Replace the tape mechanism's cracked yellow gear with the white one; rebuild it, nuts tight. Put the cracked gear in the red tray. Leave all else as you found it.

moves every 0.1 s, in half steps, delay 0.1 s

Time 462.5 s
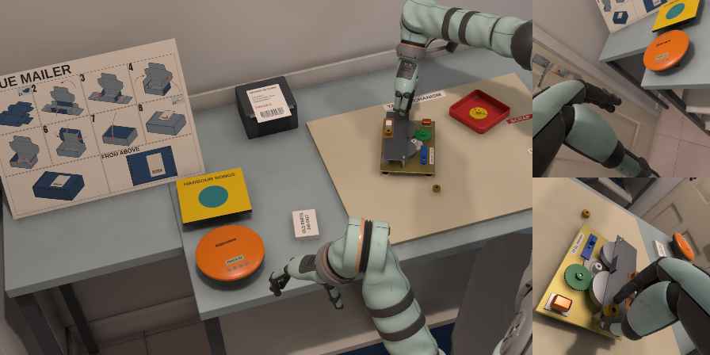C546 R556790577501600500454500411009t513524605i513555605m506537562e610728546 L499758434500600500592500460080t513510603i518411604m503411605e549770387

R501496497501506502500t500501499i500495500
R501496497500510500500t500503499i500498499
R501496497500528500500t501507498i501495498m500500499
R502496499502550499500t501512497i502491497m500500497
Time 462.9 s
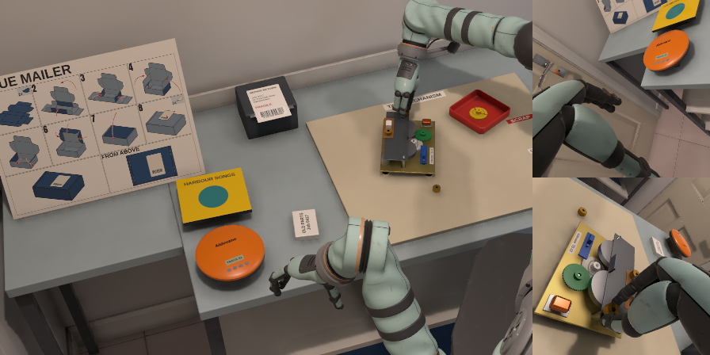C546 R556790577500600500449500414005t513526605i513551606m506537562e612728547 L499758434500600500592500460080t513510603i518411604m503411605e549770387

R504496499502576499500t502513496i502489496
R504496499500594500500t501512496m500500497e597482495
R504496499501602502500m500500497
R504496499501604502500t501510497
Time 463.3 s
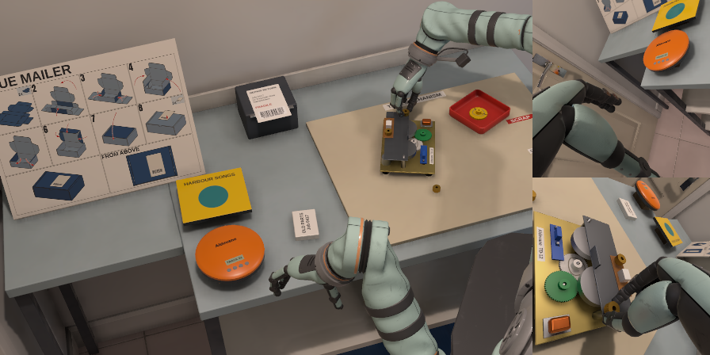C546 R557790578501600500412501452003t513529604i513551605m506537559e628727546 L499758434500600500592500460080t513510603i518411604m503411605e549770387

R503496497501594502500m500500497
R503496495501582502500
R502496493501576502500e515474501
R499496492501578502500m500500498e521538482
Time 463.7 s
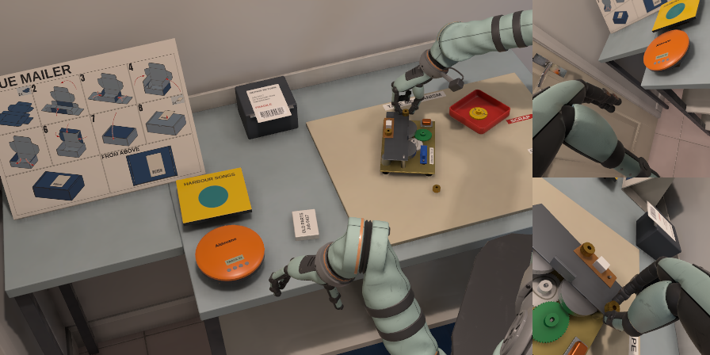C546 R557790577501600500402501521003t512529604i513552605m506537556e639715547 L499758434500600500592500460080t513510603i518411604m503411605e549770387

R501496496501584502500e516572473
R502494499503594501500t504509497m500500498
R500496500502602499500
R500496500504606499500
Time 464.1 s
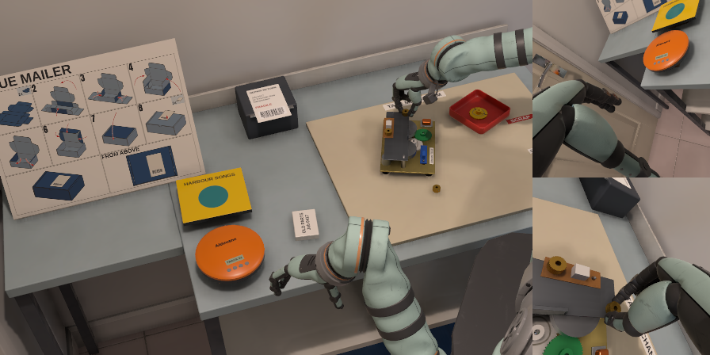C546 R557790577500600499434501575002t511530604i513552605m506537554e642726543 L499758434500600500592500460080t513510603i518411604m503411605e549770387

R500494500504606499500
R500494500502596499500
R500494500501580497500
R500494500501560497500
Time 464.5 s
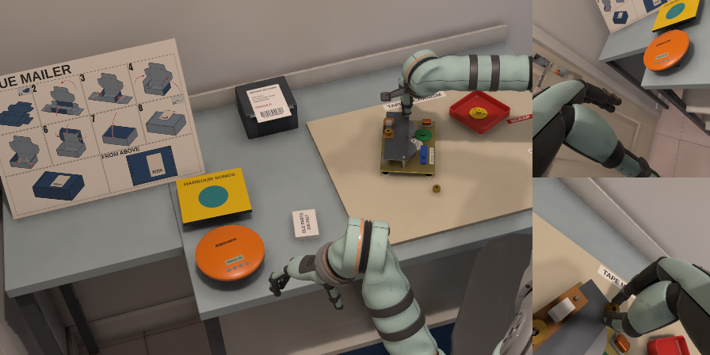C546 R557790577499600499504501600003t513528604i514551605m506537553e629742537 L499758434500600500592500460080t513510603i518411604m503411605e549770387

R501494497501540497500
R501494497501522497500
Rt503512497i501491497m500501499
hold
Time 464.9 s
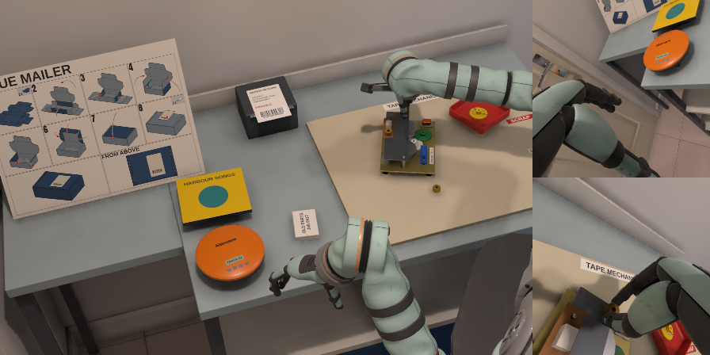C546 R556790577500600499536501593004t512527604i514550605m506537553e620749534 L499758434500600500592500460080t513510603i518411604m503411605e549770387

hold
Rt502511497
Rt501505499i501496499
Rt500499500i500501500
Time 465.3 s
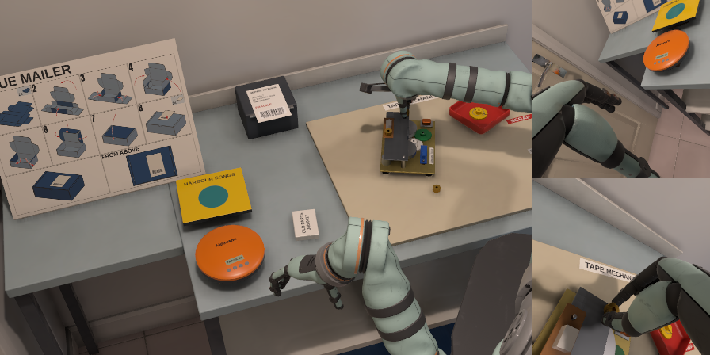C546 R556790577500600500537500593005t513527605i513551605m506538552e620749534 L499758434500600500592500460080t513510603i518411604m503411605e549770387

Rt500499500
Rt500498500i500502500
Rt500498500i500502500
Ri500502500
Rt500498500i500501500m500499501
Rm500499505
Ri499501500
Rm500500505
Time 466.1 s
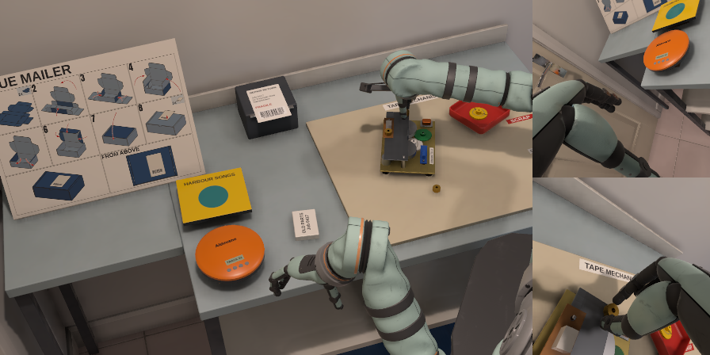C546 R556790578500600500537500593009t512523605i513554605m506537554e620749534 L499758434500600500592500460080t513510603i518411604m503411605e549770387

Ri500501500
hold
Rm499500502
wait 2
Rt501506499i500497500m500500503
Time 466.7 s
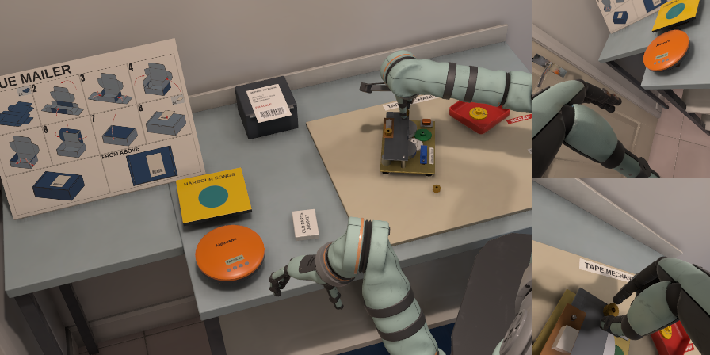C546 R556790578500600500537500593010t512523605i513555605m505537560e620749534 L499758434500600500592500460080t513510603i518411604m503411605e549770387

Rt501507499i500496500
hold
Rt500500499i500496500
R502496499t500501500i500499500
Rt500505499i500496499
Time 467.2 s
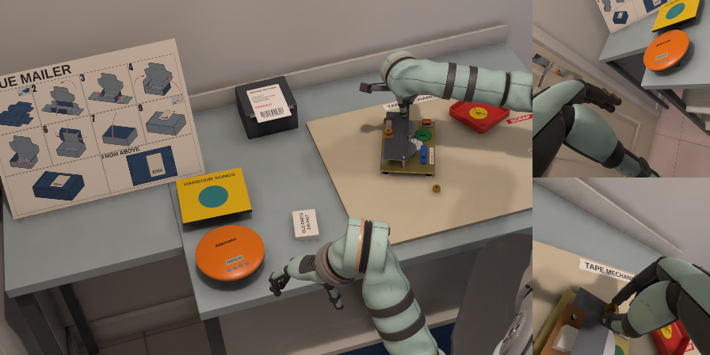C546 R556790577500600500537500593005t513526604i513552605m505537562e620749534 L499758434500600500592500460080t513510603i518411604m503411605e549770387

Rt501510498i501493498m500500497
Rt501513496i501491497
hold
Rt501513496i501491497m500500497
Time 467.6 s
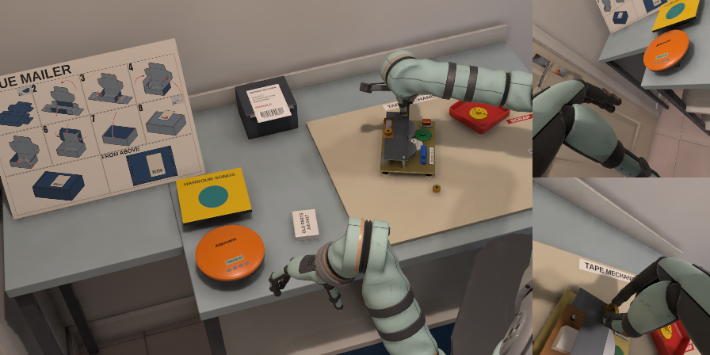C546 R556790578500600500536500593003t512528604i513550605m505537559e620749534 L499758434500600500592500460080t513510603i518411604m503411605e549770387

hold
Rt502512497m500500497
Rm500500497
Rt501509497i501492497m500500501
Rt500498500i500502500m500500503
Rt499495500i501505500m500500504
Rt496497500i504504500m500500503
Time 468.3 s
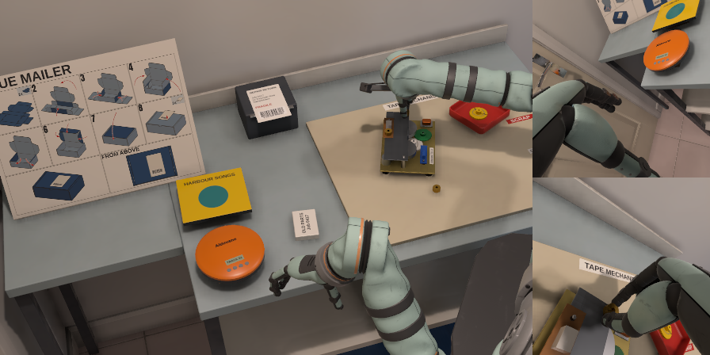C546 R557790578500600500537500593004t512527605i513550605m505537558e620749534 L499758434500600500592500460080t513510603i518411604m503411605e549770387

Rt492500500i508501500m500500503
Rt490504500i510497500
Rt491505500i508495500
Rt497507499i502493499m500501501
